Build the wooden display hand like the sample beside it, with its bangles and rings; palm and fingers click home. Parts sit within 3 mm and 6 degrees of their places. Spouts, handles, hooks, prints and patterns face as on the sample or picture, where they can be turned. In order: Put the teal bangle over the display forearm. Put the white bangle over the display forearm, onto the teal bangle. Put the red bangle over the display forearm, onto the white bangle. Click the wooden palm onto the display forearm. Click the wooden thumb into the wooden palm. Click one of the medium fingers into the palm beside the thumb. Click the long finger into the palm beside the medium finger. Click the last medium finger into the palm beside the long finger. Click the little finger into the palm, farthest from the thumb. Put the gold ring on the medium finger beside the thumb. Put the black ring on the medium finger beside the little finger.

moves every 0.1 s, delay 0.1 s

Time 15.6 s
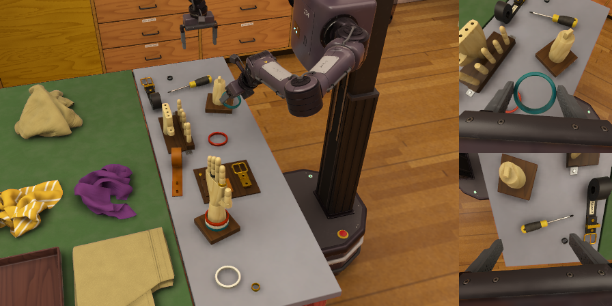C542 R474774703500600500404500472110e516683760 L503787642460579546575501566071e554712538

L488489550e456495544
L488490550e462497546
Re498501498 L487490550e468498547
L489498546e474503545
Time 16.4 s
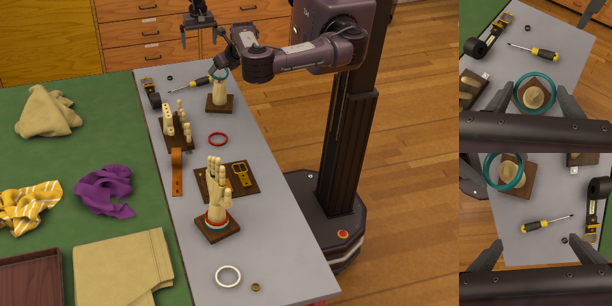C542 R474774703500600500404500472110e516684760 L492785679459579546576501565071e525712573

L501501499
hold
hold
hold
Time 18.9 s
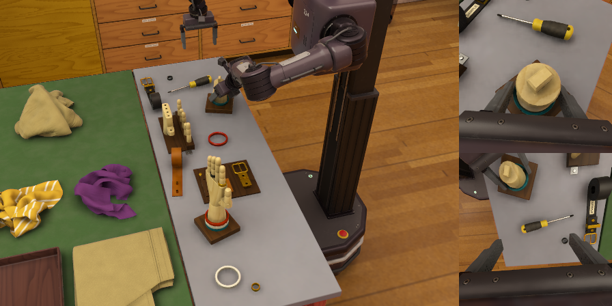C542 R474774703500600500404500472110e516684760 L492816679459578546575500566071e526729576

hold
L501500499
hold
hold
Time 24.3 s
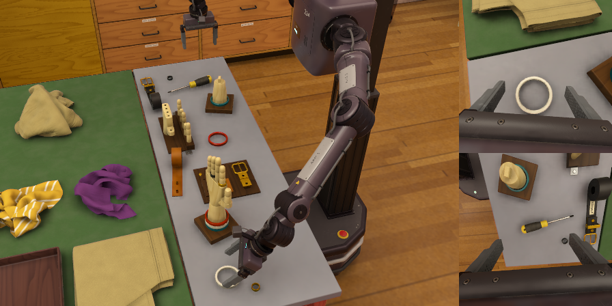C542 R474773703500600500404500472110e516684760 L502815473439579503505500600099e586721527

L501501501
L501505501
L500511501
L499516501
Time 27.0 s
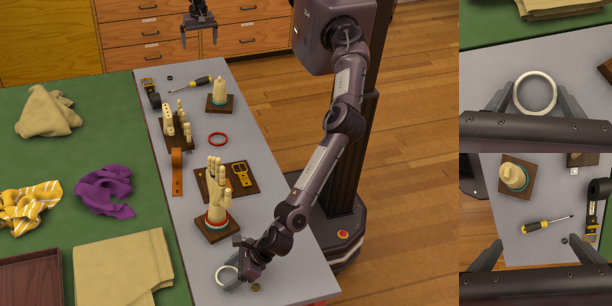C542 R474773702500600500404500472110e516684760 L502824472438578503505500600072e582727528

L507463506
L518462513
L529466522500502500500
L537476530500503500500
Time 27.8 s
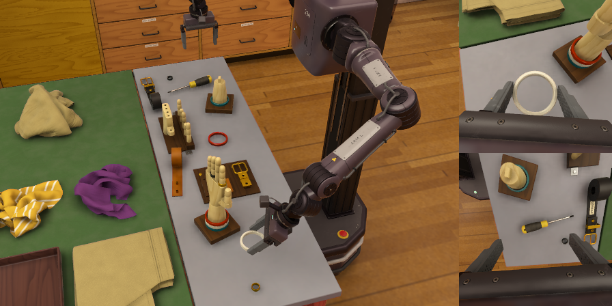C542 R474773702500600500404500472110e516684760 L521803490438578506511501599072e619714529

L508494555500507499500
L503494555500507499500
L499494555500507500500
L496494555500507501500e507502504
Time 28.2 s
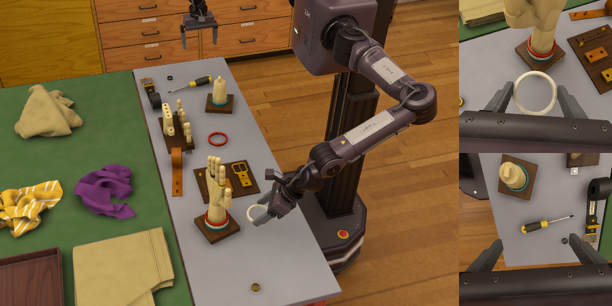C542 R474773703500600500404500472110e516684760 L525800514440579513521500598072e630714534

L494494556500507500500e502503501
L492494555501507500500e496501498
L491494554501507500500e492500496
L490493554500508500500
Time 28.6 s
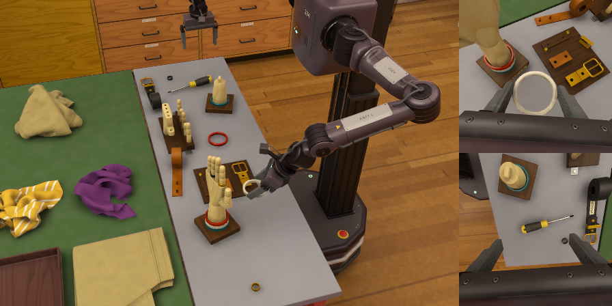C542 R474773703500600500404500472110e516684760 L522798539442579519531500595072e632714535

L490494554500508500500
L491494555500507500500
L491494555500507500500
L491494554500507500500
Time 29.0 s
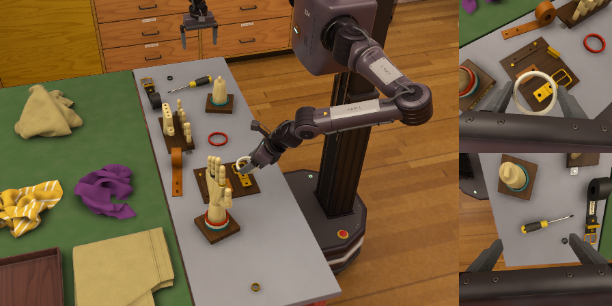C542 R474773703500600500404500472110e516684760 L516796563444579526542500591072e625714532

L491494554500507500500
L491494554500507501500
L490494554500507501500
L491494554500507500500e443497496
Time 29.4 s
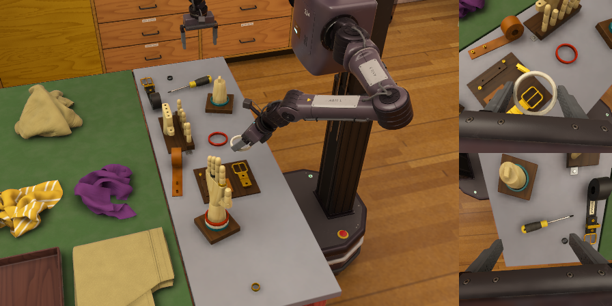C542 R474773703500600500404500472110e516684760 L512793587447579531552501586072e609713527

L491494554501507500500
L491493553500507500500
L492494553500507500500
L491494554500507500500
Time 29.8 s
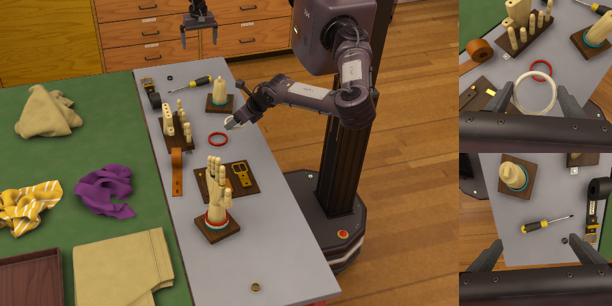C542 R474773703500600500404500472110e516684760 L506791611451579537561500580072e583712527

L491494554500507500500e437495525
L491494554500507500500
L492494553500507500500
L492494553500506500500
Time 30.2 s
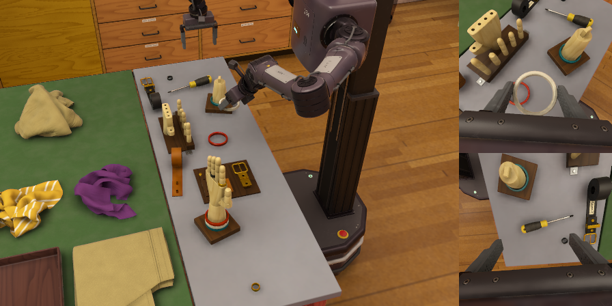C542 R474773703500600500404500472110e516683760 L501789635455579542569500573072e555711537

L491493553501506501500
L491493553501504501500e462497544
L492494552500503500500e465498547
L492496548e471501545
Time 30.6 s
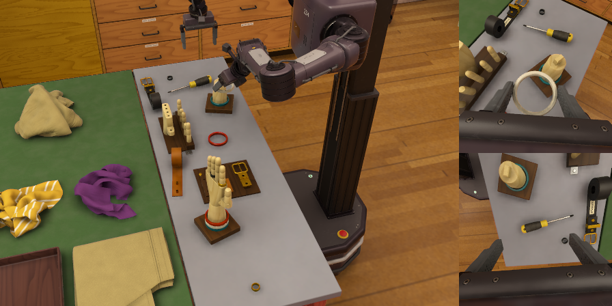C542 R474774703500600500404500472110e516684760 L497786659459579546574500567072e535711555

L493498543
L495501529
L499505515
L501504505
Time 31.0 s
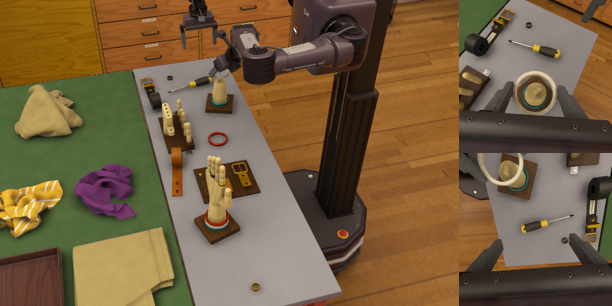C542 R474774703500600500404500472110e516684760 L493786678460579546575500566072e525712573

L501501500
hold
hold
L502501498
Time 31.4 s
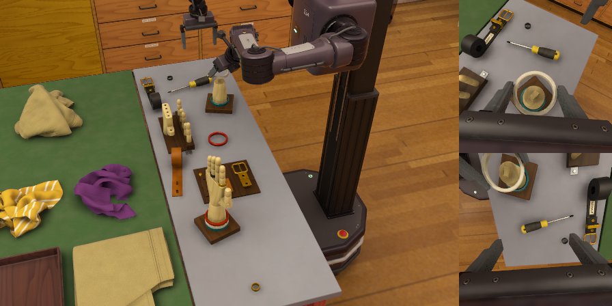C542 R474773703500600500404500472110e516684760 L492787679460579546575500566072e525713574

L502503498501500501500
L502506498
L502511498
L501521499
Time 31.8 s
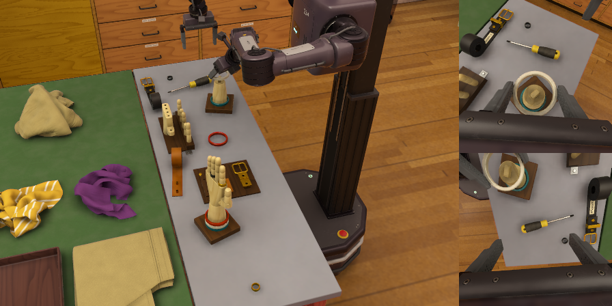C542 R474774703500600500404500472110e516684760 L493789679459578547575500566072e525714573

L501531500
L501536500
L502538499
L502534499
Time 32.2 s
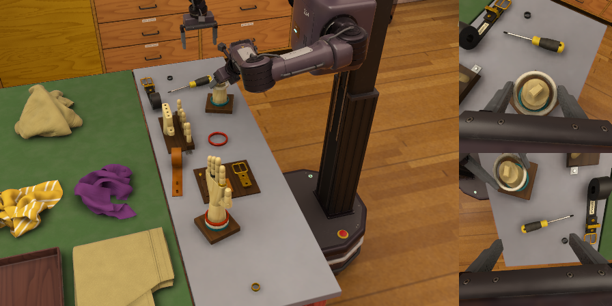C542 R474774703500600500404500472110e516684760 L492802679459579546575500566072e525721574

L501528499
L501519499
L501511499500500500523
L501504500
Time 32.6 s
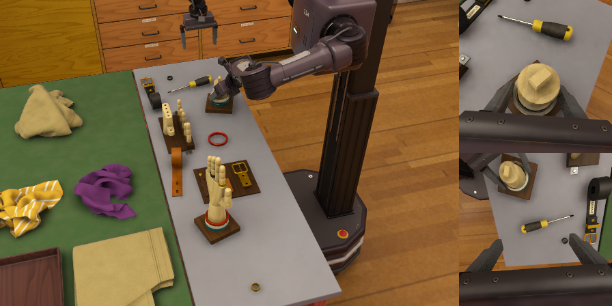C542 R474774703500600500404500472110e516684760 L493815679459578547575500566072e526728576

L501501500
hold
hold
hold
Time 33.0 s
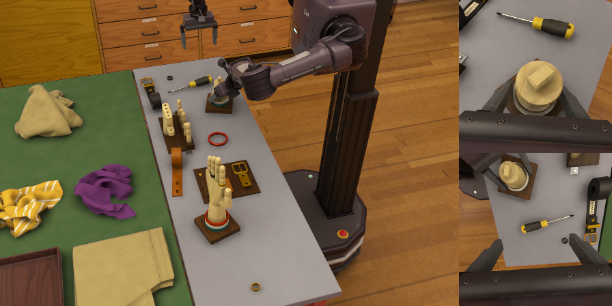C542 R474774703500600500404500472110e516684760 L492816679459578547575500566083e526729577

hold
hold
L504494496
L507488492
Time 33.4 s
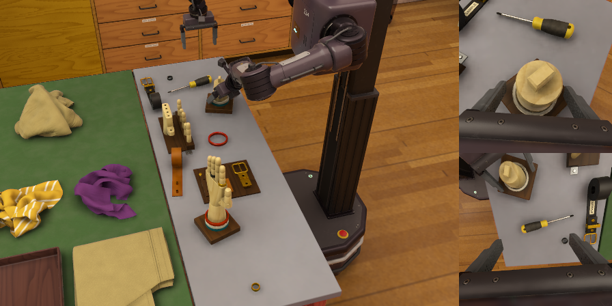C542 R474774703500600500404500472110e516684760 L493816679459579546575500566095e526729577

L512480485
L518475477
L522476468e512481468
L523482461500500500504e517481461
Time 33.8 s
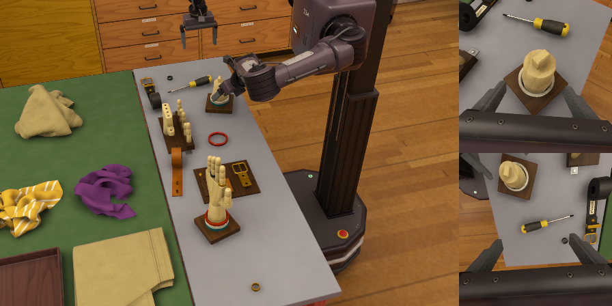C542 R474774703500600500404500472110e516684760 L499807671459578547575500566095e528724569

L521492456e524486460
L517501453
L505505451
L491507452500499500500
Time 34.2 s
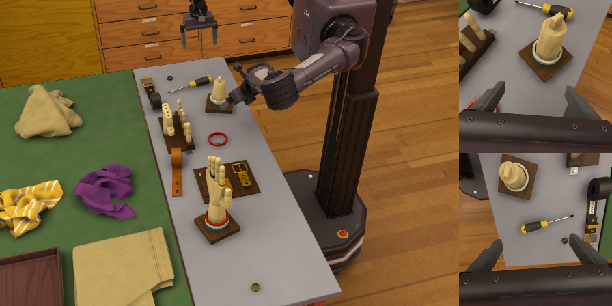C542 R474773703500600500404500472110e516684760 L507805651459579546575500566099e539717551

L479507455
L472508460
L473513466
L478518473e503503498
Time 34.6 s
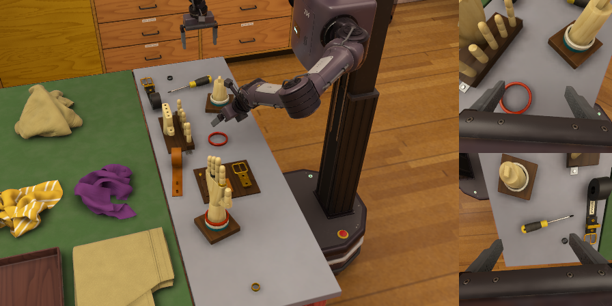C542 R474773703500600500404500472110e516684760 L497808631459578546575500566099e552715539

L487518484e497505503
L495513494
L500507498
hold
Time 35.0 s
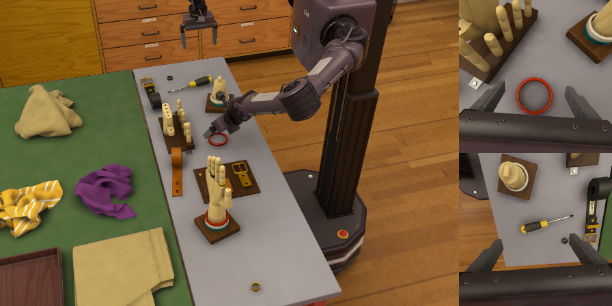C542 R474773703500600500404500472110e516684760 L492815625459579546575500566099e552717539

L501500500
hold
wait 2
L501504500500499500500
L501509500e500510501
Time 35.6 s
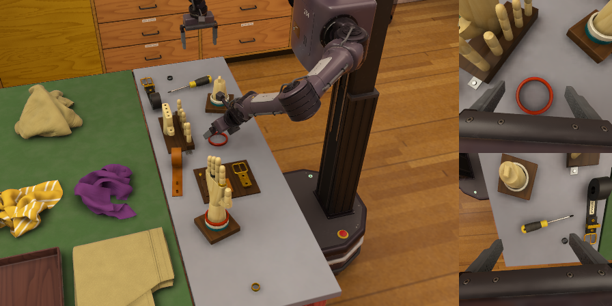C542 R474774703500600500404500472110e516684760 L492816625459579546575500566099e552717539

L501514500e502517501
L501516500e501517502
L501514499e499512503
L501509500501500500500e498506503
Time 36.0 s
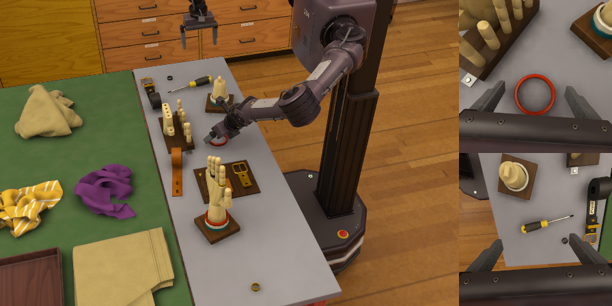C542 R474774703500600500404500472110e516684760 L492822625458579546574500567099e553723540

L501504500
hold
hold
L501499500500500500468
hold
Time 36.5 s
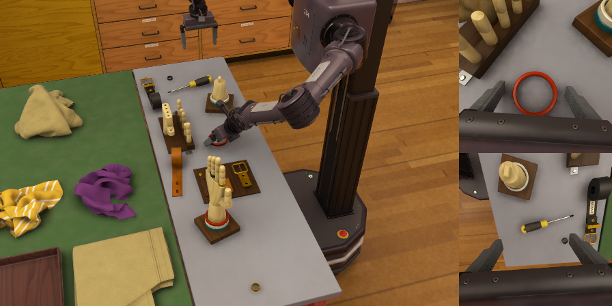C542 R474774703500600500404500472110e516684760 L492824626459578546574500567099e552725540

L501500500
L501500499
hold
hold
hold
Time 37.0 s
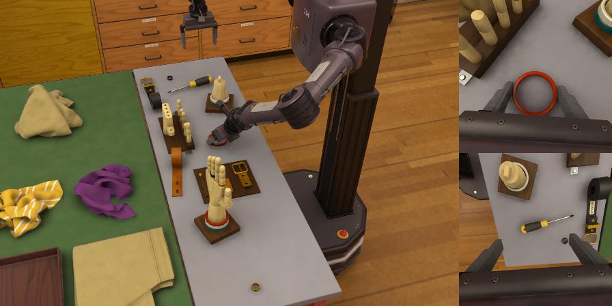C542 R474774703500600500404500472110e516684760 L492824625459578546574500567073e552725540

hold
L501499500500500500493
L501499500500500500504
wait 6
L501493500
L501484500
L501473503
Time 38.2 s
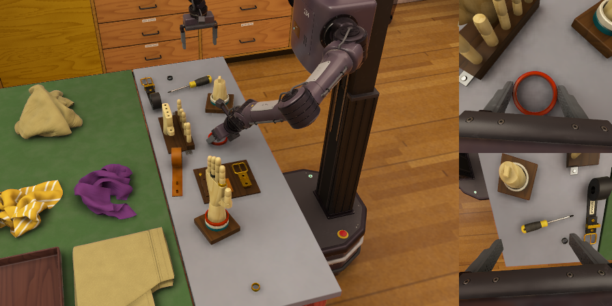C542 R474774703500600500404500472110e516684760 L492822625459579546574500567072e552724540

L501464508
L502460518
L502458530
L502462539499501500500e475483518
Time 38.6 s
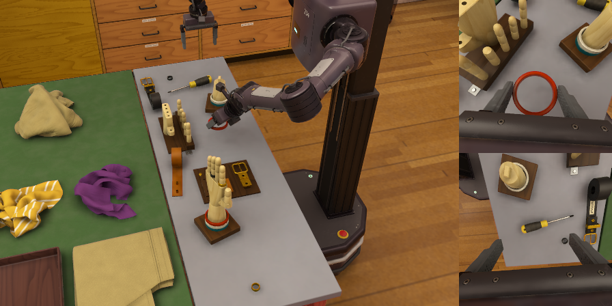C542 R474773703500600500404500472110e516684760 L492807631459578546574500567072e553718539

L502467544e469484525
L502471547
L502474548
L502476549500501501500
